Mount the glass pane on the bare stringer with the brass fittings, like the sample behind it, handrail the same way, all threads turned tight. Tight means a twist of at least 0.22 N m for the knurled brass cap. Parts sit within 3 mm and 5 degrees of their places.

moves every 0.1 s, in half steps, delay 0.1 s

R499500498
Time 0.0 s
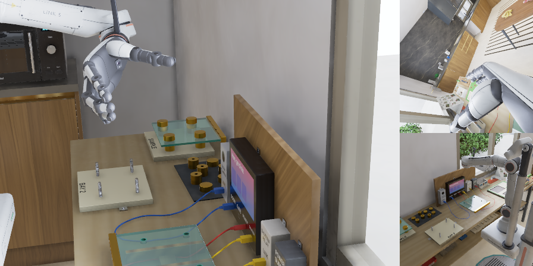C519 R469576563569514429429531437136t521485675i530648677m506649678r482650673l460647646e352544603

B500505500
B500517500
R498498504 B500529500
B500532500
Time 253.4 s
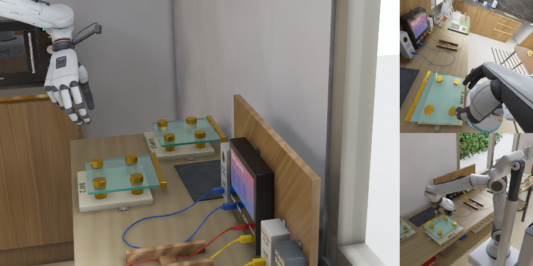C519 R412639711527595514491517402072t521520676i534613678m508612678r486557594l470556585e320545667

hold
hold
hold
hold
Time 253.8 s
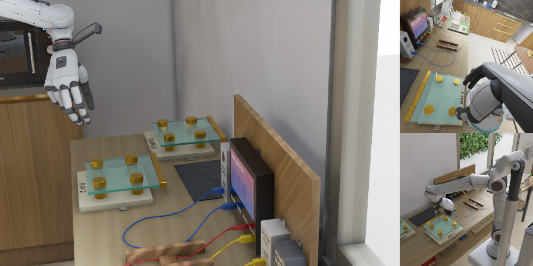C519 R412639711527595514491517402072t521520676i534613678m508612678r486557594l470556585e320545667

done
